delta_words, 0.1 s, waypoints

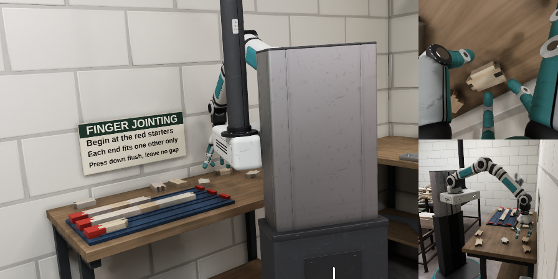R 28 386 1741, 0 100 0, -55 0 84, 70, tips 0 -46 147, 112 -36 130, 24 33 147, -25 34 147, -113 -36 129. Base. Camera 439, -1 15 99, 100 7 0

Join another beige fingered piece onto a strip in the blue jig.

R right 1 up 1 away 7 tipaway 0 close 6t500502499i500499500m498498500r502497499l501500501 B500500500
